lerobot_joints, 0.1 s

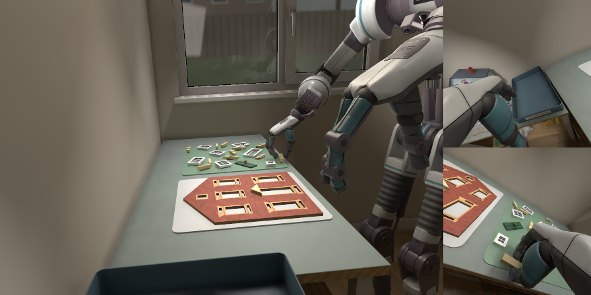R joints -12 60 -24 133 2 -73 80, 371 -337 37, 0 0 -100, 92 -40 0, 23, tips 22 36 153, 30 81 154, 6 79 154. L joints 32 58 -15 102 52 -73 19, 673 483 282, 0 0 -100, -100 0 0, 119, tips 21 13 152, 30 -130 154, 6 -130 154. Torso joints 569. Base. Camera 977 780 418, -28 -92 -26, -95 30 -5
{"right_j1.pos": -12.3, "right_j2.pos": 59.6, "right_j3.pos": -24.1, "right_j4.pos": 132.7, "right_j5.pos": 1.6, "right_j6.pos": -72.8, "right_j7.pos": 80.0, "right_grip.pos": 20, "right_thumb_x.pos": 21.7, "right_thumb_y.pos": 36.0, "right_thumb_z.pos": 152.9, "right_index_x.pos": 29.7, "right_index_y.pos": 80.6, "right_index_z.pos": 154.4, "right_middle_x.pos": 6.0, "right_middle_y.pos": 78.8, "right_middle_z.pos": 154.2, "left_j1.pos": 32.1, "left_j2.pos": 58.2, "left_j3.pos": -14.9, "left_j4.pos": 102.2, "left_j5.pos": 51.9, "left_j6.pos": -73.2, "left_j7.pos": 19.1, "left_grip.pos": 100, "left_thumb_x.pos": 21.4, "left_thumb_y.pos": 13.5, "left_thumb_z.pos": 151.9, "left_index_x.pos": 30.0, "left_index_y.pos": -129.6, "left_index_z.pos": 153.6, "left_middle_x.pos": 5.8, "left_middle_y.pos": -130.1, "left_middle_z.pos": 154.5, "t1.pos": 568.9, "forward.pos": 0.0, "left.pos": 0.0, "turn_left.pos": 0.0}

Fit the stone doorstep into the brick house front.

{"right_j1.pos": -12.4, "right_j2.pos": 59.3, "right_j3.pos": -24.3, "right_j4.pos": 132.2, "right_j5.pos": 1.2, "right_j6.pos": -72.4, "right_j7.pos": 79.9, "right_grip.pos": 14, "right_thumb_x.pos": 21.6, "right_thumb_y.pos": 38.9, "right_thumb_z.pos": 152.9, "right_index_x.pos": 29.7, "right_index_y.pos": 76.6, "right_index_z.pos": 154.3, "right_middle_x.pos": 6.0, "right_middle_y.pos": 75.5, "right_middle_z.pos": 153.9, "left_j1.pos": 32.1, "left_j2.pos": 58.2, "left_j3.pos": -14.9, "left_j4.pos": 102.2, "left_j5.pos": 51.9, "left_j6.pos": -73.2, "left_j7.pos": 19.1, "left_grip.pos": 100, "left_thumb_x.pos": 21.3, "left_thumb_y.pos": 13.5, "left_thumb_z.pos": 151.9, "left_index_x.pos": 30.0, "left_index_y.pos": -129.5, "left_index_z.pos": 153.6, "left_middle_x.pos": 5.8, "left_middle_y.pos": -130.1, "left_middle_z.pos": 154.5, "t1.pos": 568.9, "forward.pos": 0.0, "left.pos": -0.1, "turn_left.pos": 0.0}
